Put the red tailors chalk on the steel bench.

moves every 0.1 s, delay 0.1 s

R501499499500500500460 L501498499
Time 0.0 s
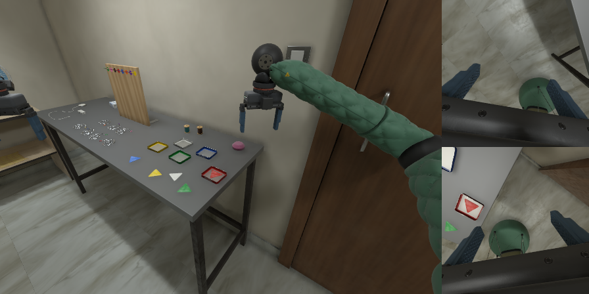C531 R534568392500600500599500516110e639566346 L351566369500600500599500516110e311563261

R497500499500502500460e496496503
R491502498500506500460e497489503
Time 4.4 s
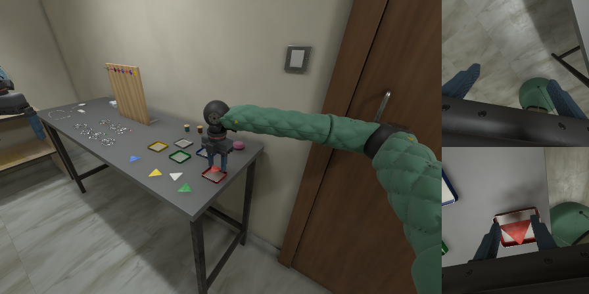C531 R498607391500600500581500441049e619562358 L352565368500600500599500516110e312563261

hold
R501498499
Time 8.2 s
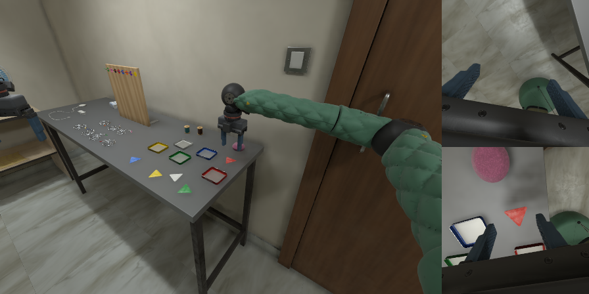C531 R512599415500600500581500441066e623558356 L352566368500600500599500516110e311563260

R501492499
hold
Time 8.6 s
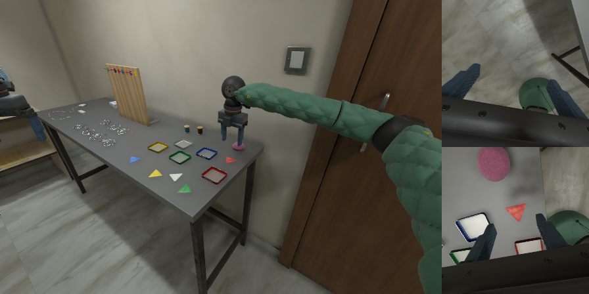C531 R512593415500600500581500441066e623556356 L352566368500600500599500516110e311563261

hold
hold
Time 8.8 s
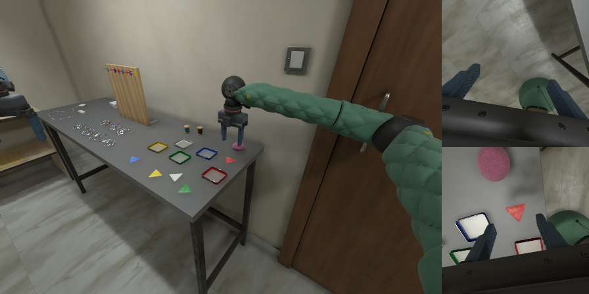C531 R512593415500600500581500441066e623556356 L352566368500600500599500516110e311563261

hold
hold
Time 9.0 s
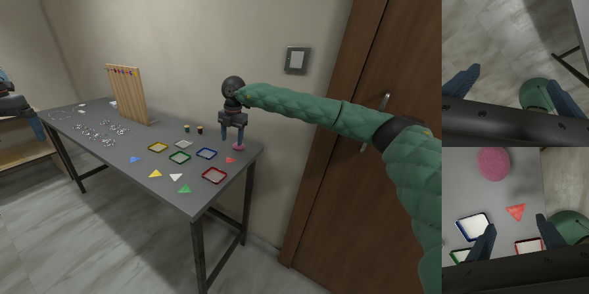C531 R512593415500600500581500441066e623556356 L352566368500600500599500516110e311563261

hold
hold
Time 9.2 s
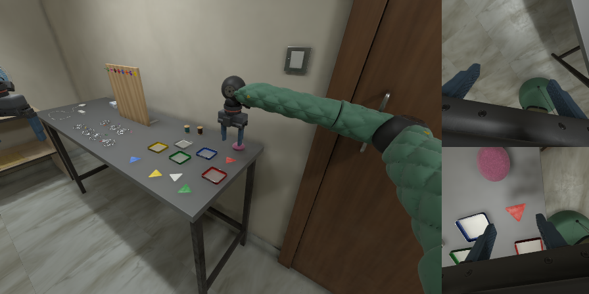C531 R512593415500600500581500441066e623556356 L352566368500600500599500516110e311563260

hold
hold
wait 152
done
